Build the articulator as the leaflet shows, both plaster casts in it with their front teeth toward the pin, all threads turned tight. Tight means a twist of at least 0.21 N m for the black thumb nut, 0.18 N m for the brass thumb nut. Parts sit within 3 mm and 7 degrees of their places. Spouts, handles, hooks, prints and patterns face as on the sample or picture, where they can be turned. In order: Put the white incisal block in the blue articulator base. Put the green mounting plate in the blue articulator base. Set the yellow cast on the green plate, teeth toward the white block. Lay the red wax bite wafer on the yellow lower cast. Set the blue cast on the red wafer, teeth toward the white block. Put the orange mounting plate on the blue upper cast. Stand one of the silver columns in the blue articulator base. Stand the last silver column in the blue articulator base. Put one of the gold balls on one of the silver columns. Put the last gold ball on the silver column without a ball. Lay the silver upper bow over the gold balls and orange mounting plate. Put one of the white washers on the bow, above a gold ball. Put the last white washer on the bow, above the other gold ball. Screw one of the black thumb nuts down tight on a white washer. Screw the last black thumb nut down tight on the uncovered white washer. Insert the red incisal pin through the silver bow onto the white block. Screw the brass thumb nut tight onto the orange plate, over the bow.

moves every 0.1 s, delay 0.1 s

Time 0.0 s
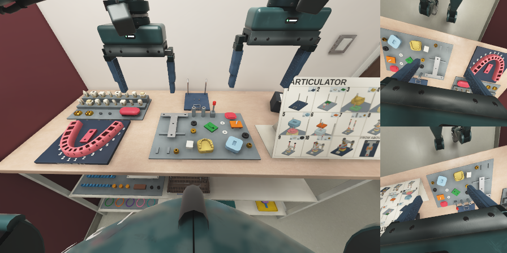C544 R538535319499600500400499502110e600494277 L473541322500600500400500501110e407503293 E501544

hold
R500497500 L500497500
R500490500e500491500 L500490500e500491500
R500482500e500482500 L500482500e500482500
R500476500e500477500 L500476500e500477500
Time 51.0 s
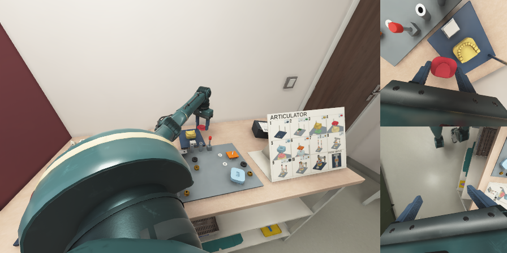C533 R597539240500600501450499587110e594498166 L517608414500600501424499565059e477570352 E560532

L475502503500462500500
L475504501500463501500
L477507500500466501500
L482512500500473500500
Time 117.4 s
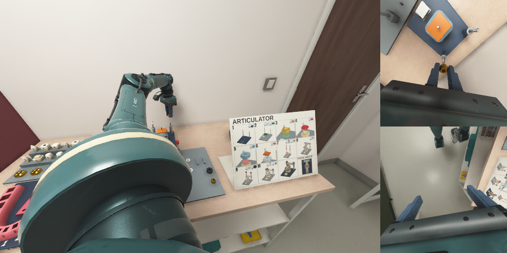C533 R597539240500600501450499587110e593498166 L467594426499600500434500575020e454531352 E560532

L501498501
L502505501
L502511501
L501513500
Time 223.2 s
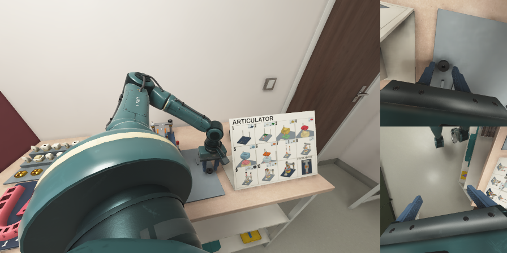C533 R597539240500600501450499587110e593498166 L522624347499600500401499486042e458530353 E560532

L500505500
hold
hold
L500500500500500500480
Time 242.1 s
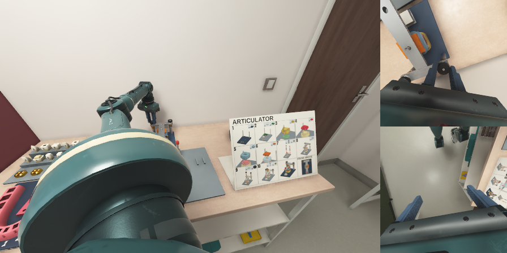C533 R597539240500600501450499587110e593498166 L440603421499600500414499550028e436550346 E560532

L500500500500554500500
L500500500500555500500
L500500500500555500500
L500500500500555500500e499498500
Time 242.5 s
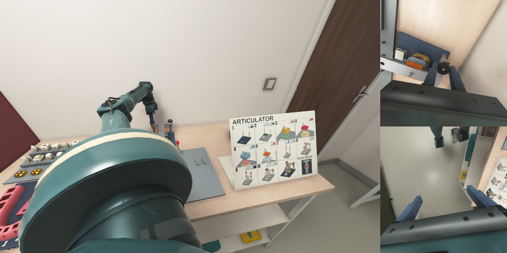C533 R597539240500600501450499587110e593498166 L440603421499600500465500594028e436550346 E560532

L500500500500551500500
L500500500500533500500
hold
L500500500500502500500
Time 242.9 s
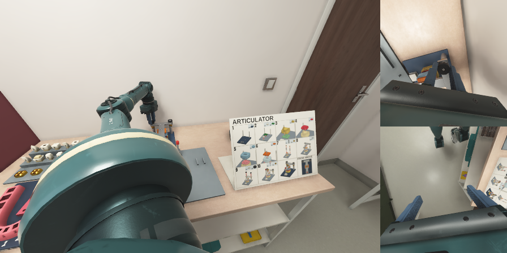C533 R597539240500600501450499587110e593498166 L440603421499600500532500595028e436550346 E560532

hold
L500500500500500500510
L500500500500500500509
hold
hold
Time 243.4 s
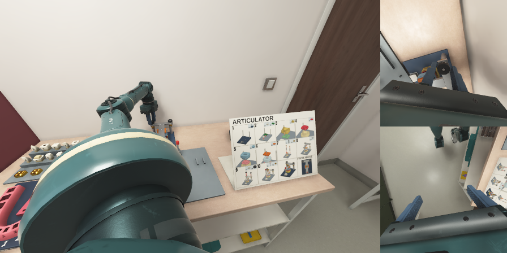C533 R597539240500600501450499587110e593498166 L440603421499600500532500595038e436550346 E560532

L500500500500496500500
L500500500500478500500
L500500500500458500500
L500500500500448500500
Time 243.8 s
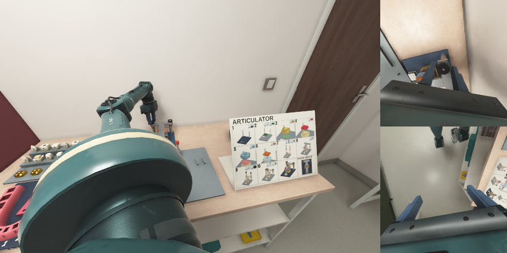C533 R597539240500600501450499587110e593498166 L440603421499600500521500598037e436550346 E560532

L500500500500446500500
L500500500500445500500
L500500500500446500500e499497500
L500500500500446500500
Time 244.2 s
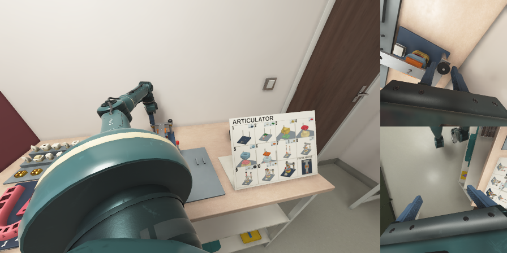C533 R597539240500600501450499587110e593498166 L440603421499600500455500590037e436550346 E560532

L500500500500445500500
L500500500500445499500
L500500500500446500500
L500500500500446500500
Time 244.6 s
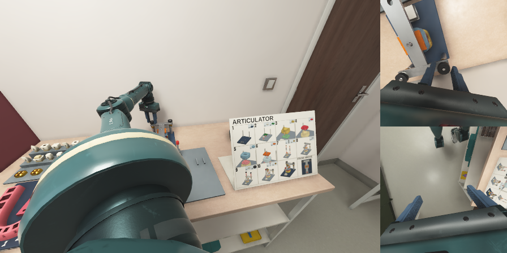C533 R597539240500600501450499587110e593498166 L440603421499600500405499532037e436550346 E560532

L500500500500446500500
L500500499500446500500
L500500500500445500500
L500500500500446500500
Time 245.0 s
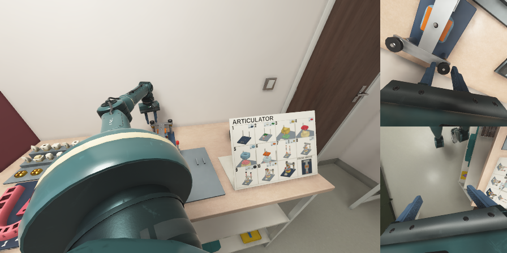C533 R597539240500600501450499587110e593498166 L440603421499600500415499447037e436550346 E560532

L500500500500446500500e499497500
L500500500500446500500
L500500500500445500500
L500500500500445499500
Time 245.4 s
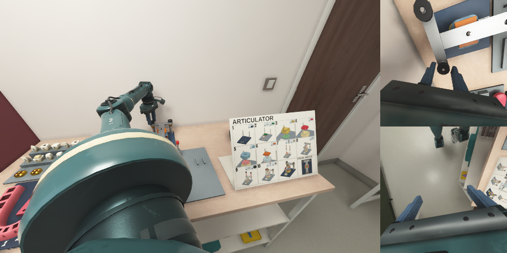C533 R597539240500600501450499587110e593498166 L440603421499600500467499405037e436550346 E560532

L500500500500449500500
L500500500500467500500
L500500500500487500500
hold
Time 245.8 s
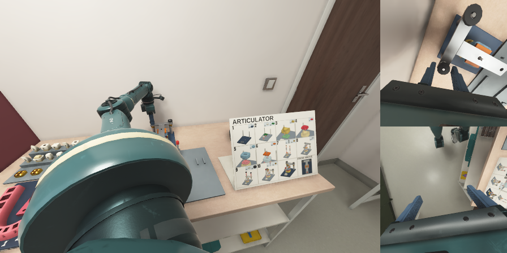C533 R597539240500600501450499587110e593498166 L440602421499600500542500409037e436550346 E560532

L500500500
L500500500500500500485
hold
L500500500
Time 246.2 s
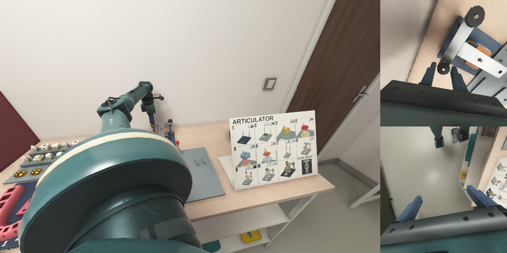C533 R597539240500600501450499587110e593498166 L440603421500600500544500410031e436550346 E560532

hold
L500500500500504500500
L500500500500522500492
L500500500500541500500
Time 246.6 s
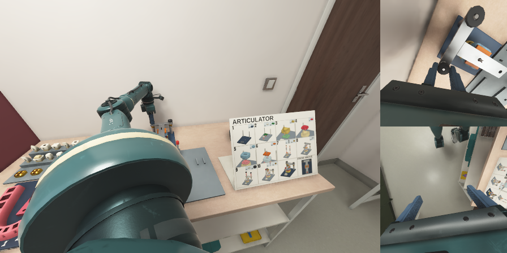C533 R597539240500600501450499587110e593498166 L440603421500600500544500410029e436550346 E560532

L500500500500552500500
L500500500500554500500
L500500500500555500500e499498499
L500500500500555500500
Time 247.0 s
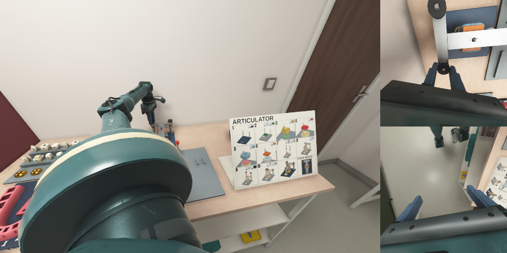C533 R597539240500600501450499587110e593498166 L440603421499600500477499403028e436550346 E560532

L500500500500555500500
L500500500500555500500
L500500500500554500500
L500500500500554500500
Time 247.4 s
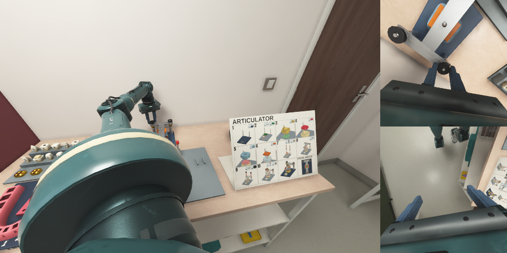C533 R597539240500600501450499587110e593498166 L440603421499600500420499440028e436550346 E560532

L500500500500555500500
L500500500500554499500
L500500500500554499500e499497500
L500500500500554500500
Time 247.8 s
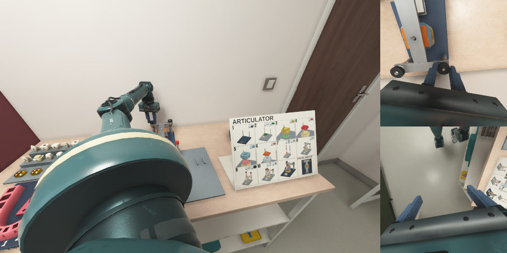C533 R597539240500600501450499587110e593498166 L440603421499600500401499514028e436550346 E560532

L500500500500555500500
L500500500500555500500
L500500500500555500500
L500500500500554500500
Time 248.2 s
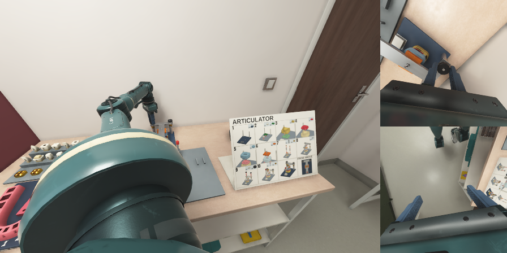C533 R597539240500600501450499587110e593498166 L440603421499600500448500585028e436549346 E560532

L500500500500554500500
L500500500500551500500
L500500500500533500500
hold
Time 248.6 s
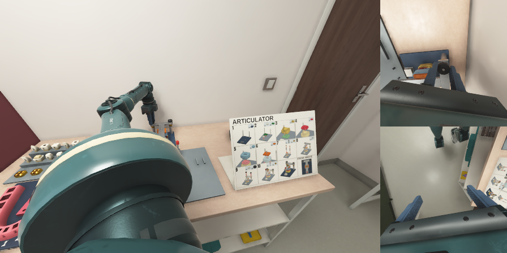C533 R597539240500600501450499587110e593498166 L440603421499600500521500598028e436550346 E560532

hold
hold
L500500500500500500510
L500500500500500500509
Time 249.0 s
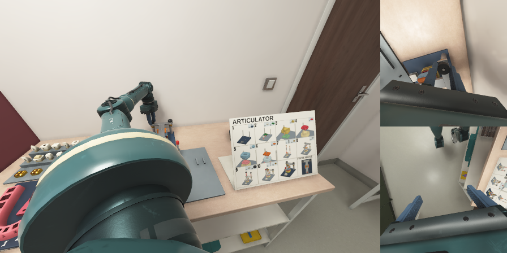C533 R597539240500600501450499587110e593498166 L440603421499600500532501595028e436550346 E560532

hold
hold
L500500500500488500500
L500500500500468500500
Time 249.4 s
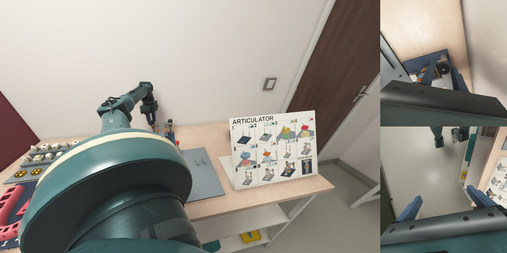C533 R597539240500600501450499587110e593498166 L440603421499600500532500595037e436550346 E560532

L500500500500452500500e499497500
L500500500500446500500
L500500500500445500500
L500500500500445500500
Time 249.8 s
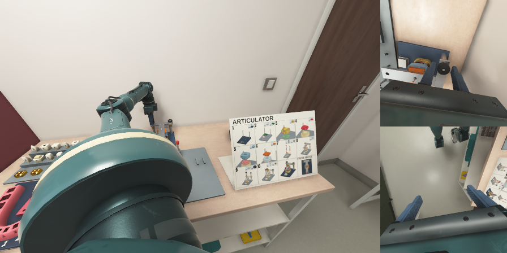C533 R597539240500600501450499587110e593498166 L440603421499600500484500599037e436549346 E560532

L499500500500445500500
L500500500500445500500
L500500500500446500500
L500500500500445500500
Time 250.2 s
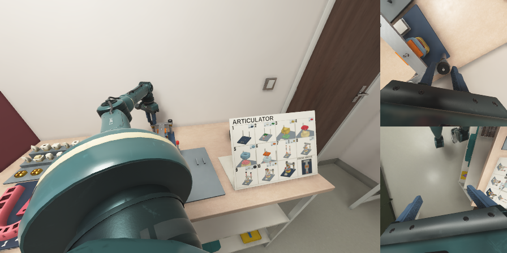C533 R597539240500600501450499587110e593498166 L440603421499600500413499550037e436550346 E560532

L500500500500445500500
L500500500500446500500
L500500500500446500500e499497500
L500500500500446500500
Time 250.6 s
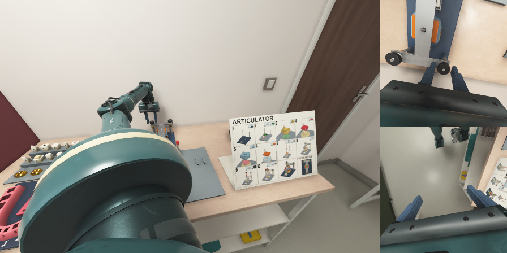C533 R597539240500600501450499587110e593498166 L440603421499600500404499474037e436550346 E560532

L500500500500446500500
L500500500500446500500
L500500500500445500500
L500500500500445500500
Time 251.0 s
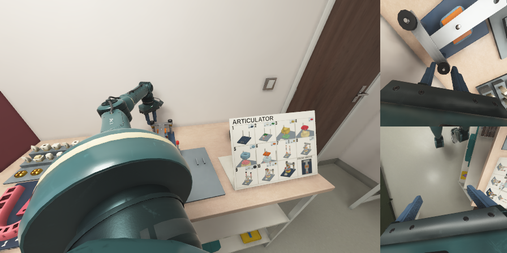C533 R597539240500600501450499587110e593498166 L440603421499600500450499414037e436550346 E560532

L500500500500446500500
L500500500500446500500
L500500500500458500500
L500500500500478500500
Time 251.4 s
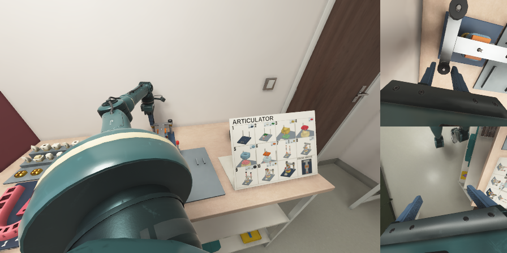C533 R597539240500600501450499587110e593498166 L440603421499600499526500403037e437550346 E560532

L500500500
hold
hold
L500500500500500500485
